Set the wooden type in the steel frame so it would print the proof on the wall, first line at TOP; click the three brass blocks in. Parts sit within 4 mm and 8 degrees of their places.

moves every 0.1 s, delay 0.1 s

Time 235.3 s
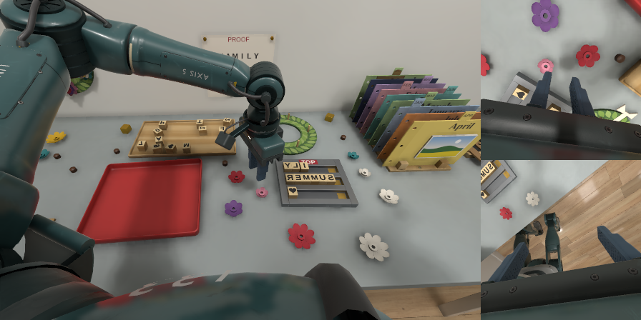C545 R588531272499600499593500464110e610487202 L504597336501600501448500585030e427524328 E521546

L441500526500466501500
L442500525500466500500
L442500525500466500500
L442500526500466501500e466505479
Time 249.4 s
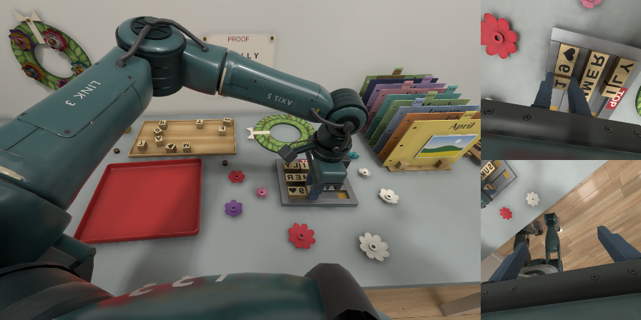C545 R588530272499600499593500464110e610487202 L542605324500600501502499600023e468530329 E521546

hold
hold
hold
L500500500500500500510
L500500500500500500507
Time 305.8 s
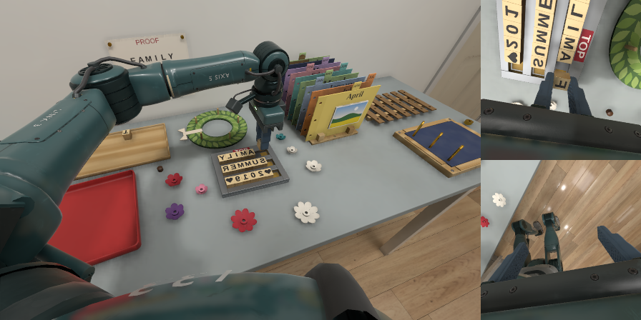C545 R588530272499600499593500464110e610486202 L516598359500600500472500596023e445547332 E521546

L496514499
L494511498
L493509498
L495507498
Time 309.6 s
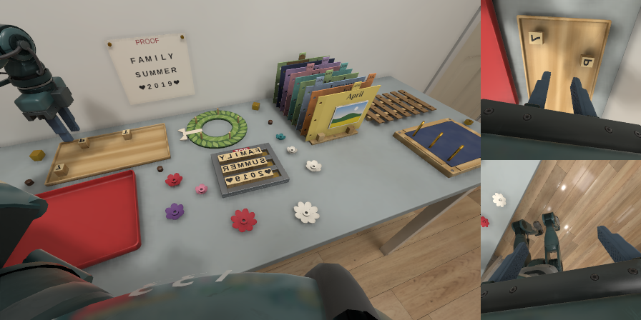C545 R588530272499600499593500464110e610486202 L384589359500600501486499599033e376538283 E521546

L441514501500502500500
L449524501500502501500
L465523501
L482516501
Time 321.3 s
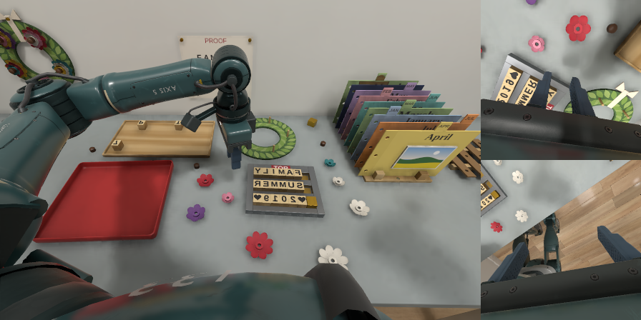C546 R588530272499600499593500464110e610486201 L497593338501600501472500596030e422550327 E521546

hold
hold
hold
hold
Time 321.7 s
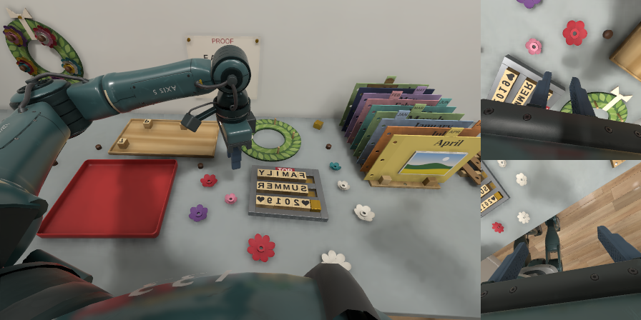C545 R588530272499600499593500464110e610487202 L497593338501600501472499596030e422550327 E521546

hold
hold
E508500
E531500
E559500
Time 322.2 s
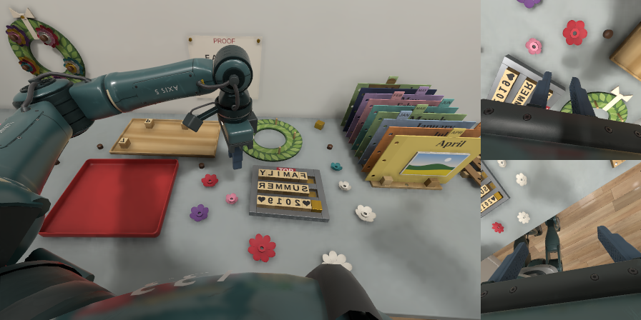C545 R590530268499600499592500460110e609487197 L501593338501600501476499597030e426550330 E523546

E577500
E573500
E549500
hold
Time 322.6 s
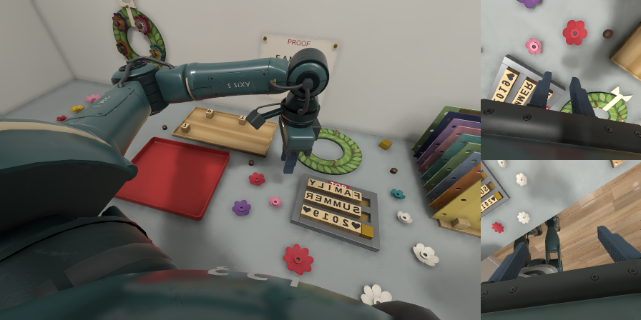C545 R597530240499600499576500435110e595487166 L534593333501600501506499600030e459550347 E541546

hold
hold
hold
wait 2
L495498502
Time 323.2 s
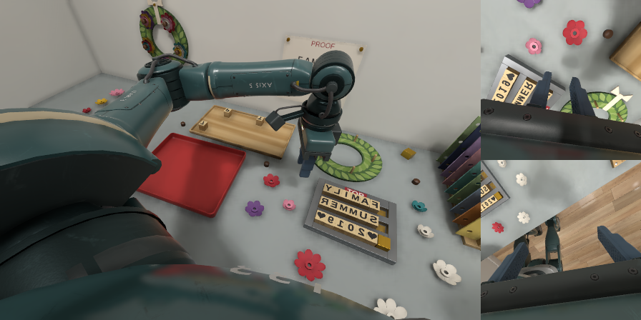C545 R597530237499600499574500432110e593487163 L537593332501600501509499600030e463550349 E542546

L487495504
L470492509500501500500
L454491515500502500500
L442494518500503500500
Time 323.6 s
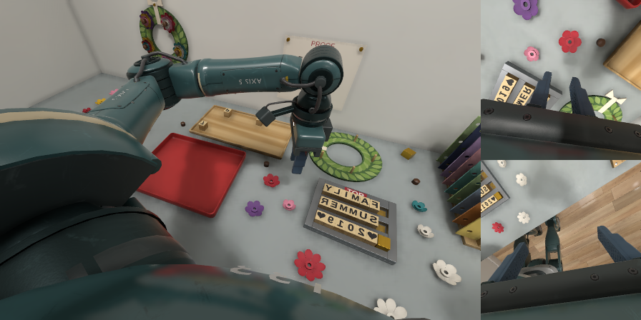C545 R597530237499600499574500432110e593487163 L527590335502600501510499599030e449548348 E542546

L437498519500503501503
L436499520500503501500
L436499520499503500500
L436500521499502500500
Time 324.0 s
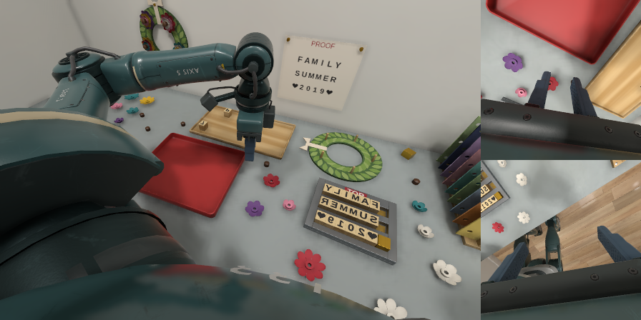C545 R597530237499600499574500432110e593487163 L500589344501600501515499599033e420544338 E542546

L435500521500502501500
L436499521500503501500
L436500520500503501500
L436500521500503500500e469485459
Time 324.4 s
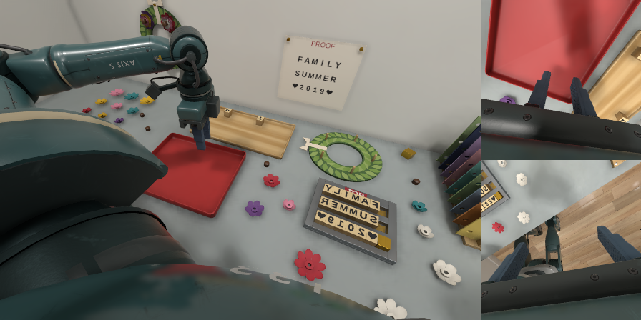C545 R597530237499600499574500432110e593487163 L471589354501600501519499598033e400535319 E542546

L436500521500503500500e476490463
L436500521
L436500520500502501500
L436500520500503501500
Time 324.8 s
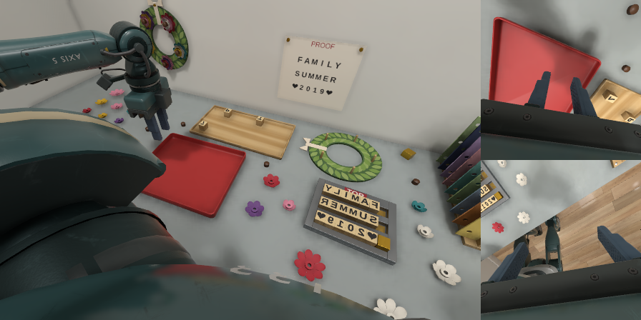C545 R597531237499600499574500432110e593487163 L442589363501600501522499598033e391531305 E542546

L437500521500503500500e494499486
L437501521500503500500
L436503521500503500500
L441511519501503501500
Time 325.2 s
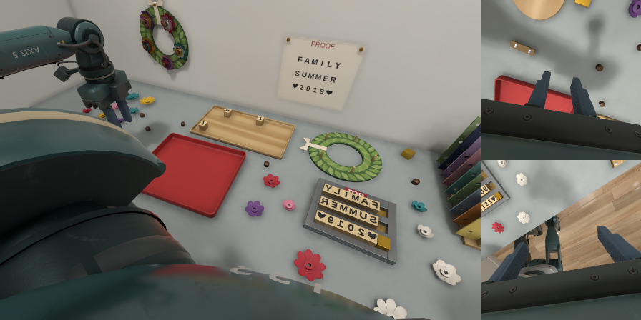C545 R597530237499600499574500432110e593487163 L413590373501600500526499597033e389530300 E542546

L450518517501503501500
L466518512
L482513507
L495507503
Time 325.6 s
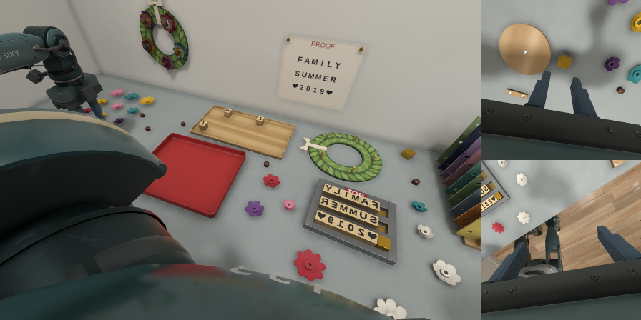C546 R597530237499600499574500432110e593487163 L394596379501600501529499596033e390531303 E542546

L500502501
hold
hold
hold
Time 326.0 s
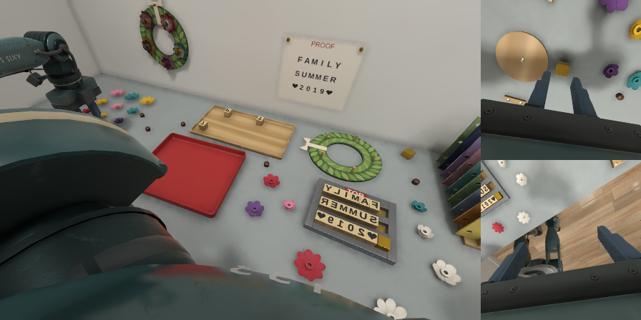C545 R597530237499600499574500432110e593487163 L393597379501600501529499596033e390531304 E542546

L499507503
L499514505
L499517504
L500516502
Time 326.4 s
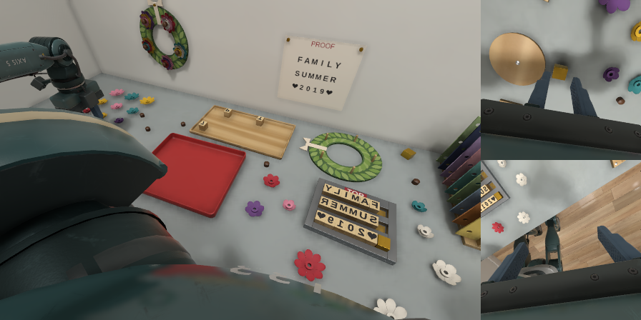C546 R597530237499600499574500432110e593487163 L393602381501600501529499596033e391532306 E542546

L500513501e501505504
L500510500e500505501
L500507500
L500504500499500500467
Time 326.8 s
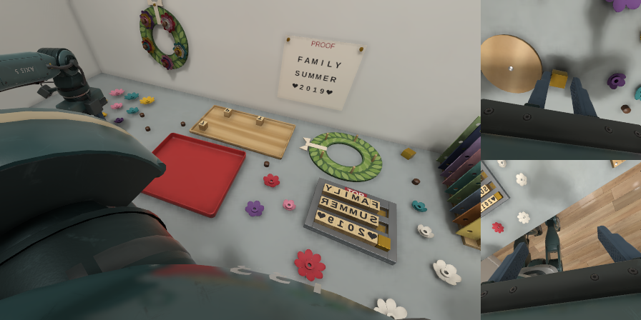C545 R597530237499600499574500432110e593487163 L393607381501600501529499596033e392533307 E542546

hold
hold
hold
hold
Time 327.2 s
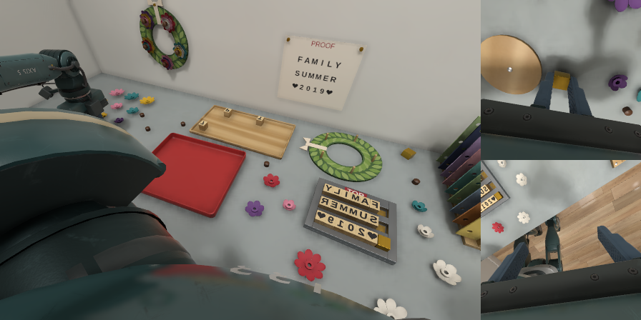C545 R597530237499600499574500432110e593487163 L393607381500600500529500596023e392534307 E542546

hold
L500491500
L500480500
L501465500
L504456499
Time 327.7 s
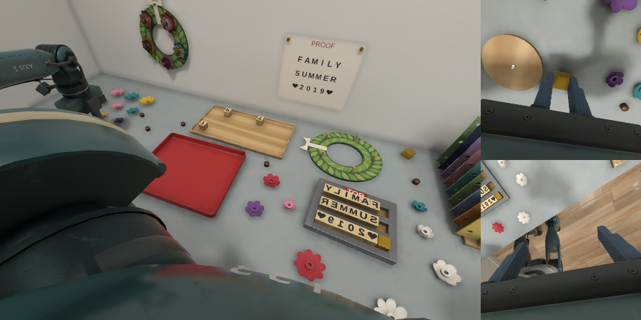C545 R597530237499600499574500432110e593487163 L393601381501600500529500596023e391532306 E542546

L514466494500501500500
L527484489e496498491
L543495484500501500500e496499491
L556499480500501500500e497500493
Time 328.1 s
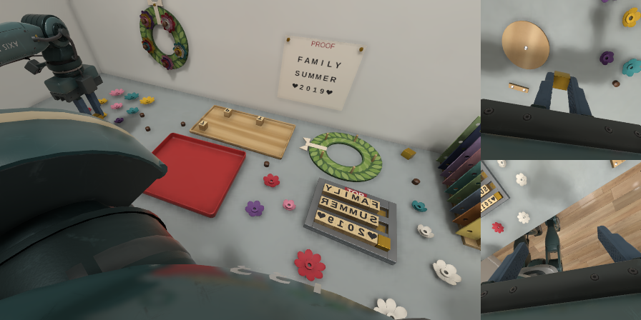C545 R597530237499600499574500432110e593486163 L402589377500600501530499595023e390530302 E542546

L561500478500502500500
L562500478500502499500
L563501477
L563501477499502499500
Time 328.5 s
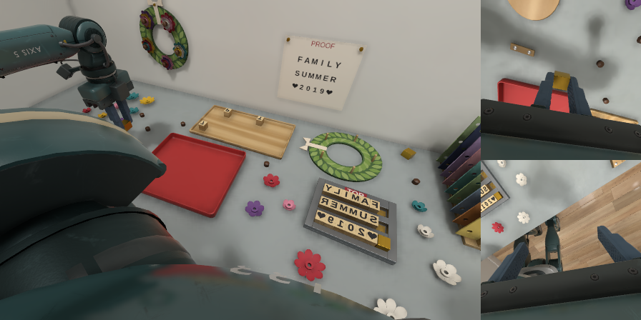C545 R597530237499600499574500432110e593487163 L429589367500600501532499595023e390530302 E542546

L562501477499502500500e510507522
L563500478500502500500e513513528
L563500478
L562500478500501500500
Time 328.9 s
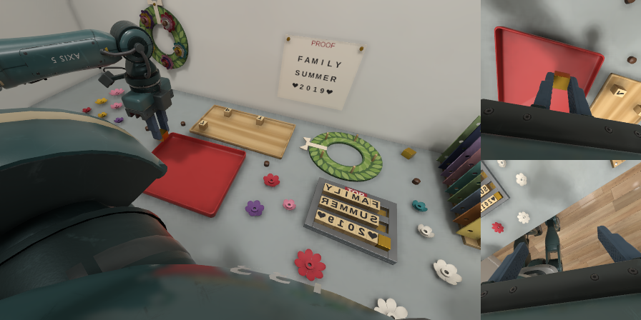C545 R597530237499600499574500432110e593486163 L457589357500600501535499594023e396535314 E542546

L562501477499502500500
L562500478
L562500478500501499500
L562500478500502499500
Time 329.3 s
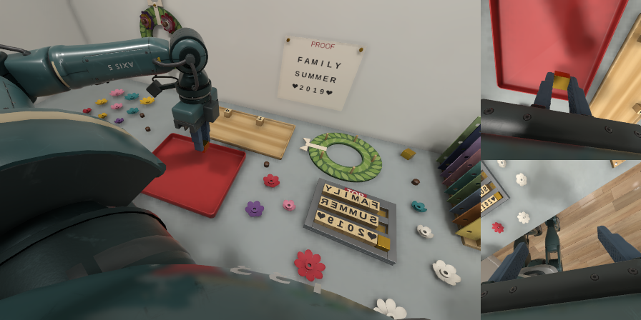C545 R597531237499600499574500432110e593487163 L484589347500600500537500593023e413541333 E542546

L562500478500502500500
L562500478
L562500478500502499500e566508523
L562500478e567504516
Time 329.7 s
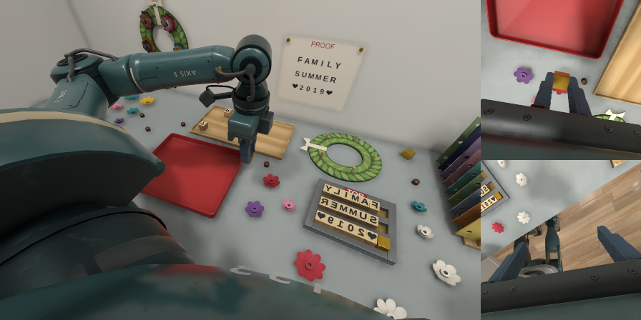C545 R597531237499600499574500432110e593487163 L512589336500600500539500592023e441548346 E542546

L562499477500502500500e570506509
L562500477500502500500e569505502
L563501478e565502496
L563500478500502499500e563490491
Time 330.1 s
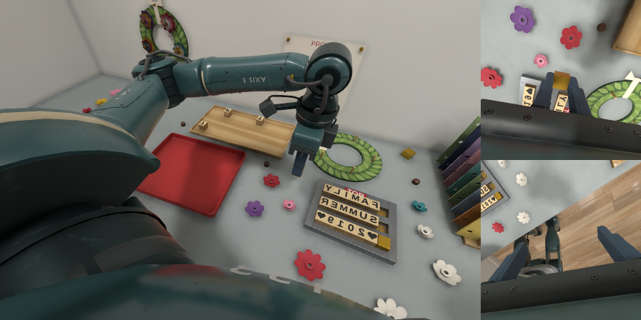C545 R597530237499600499574500432110e593486163 L540589326500600500542500591023e472549348 E542546

L563500477e560486486
L562501478501502499500
L558508480
L551514482500502499500
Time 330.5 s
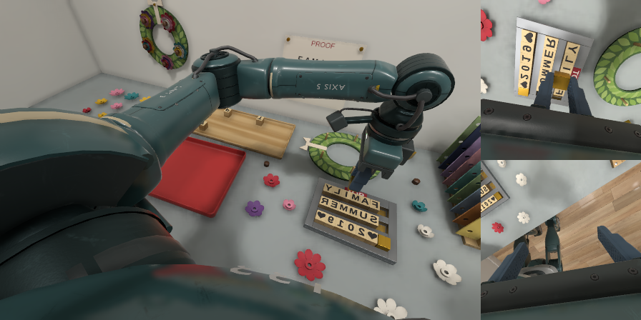C545 R597530237499600499574500432110e593486163 L567590316500600500544500590023e499545339 E542546

L533514488
L518511494
L507505499
hold
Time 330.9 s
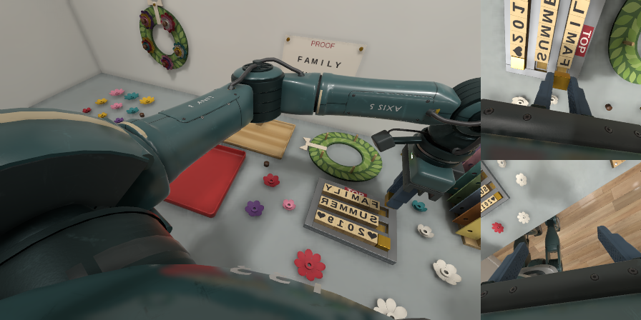C545 R597530237499600499574500432110e593486163 L580595311500600500545500589023e508547333 E542546

hold
hold
hold
L500506500499500499500
L501512500
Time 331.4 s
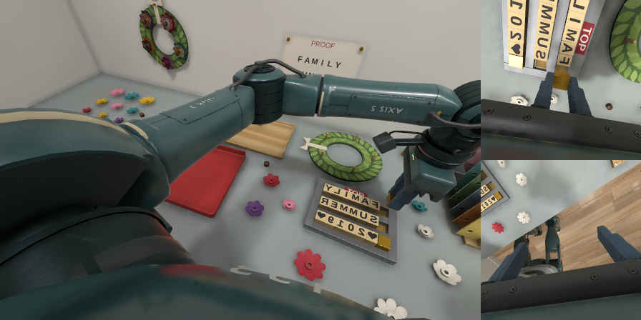C545 R597530237499600499574500432110e593487163 L580595311501600500545500589023e507547333 E542546

L501514500
L500512500
L499509500
L499507501
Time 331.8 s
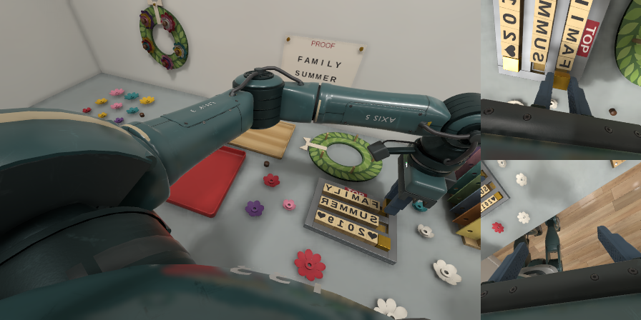C545 R597530237499600499574500432110e593486163 L580601311501600499545500589023e507550333 E542546

L499506500
L499505500
L500504500
L500504500
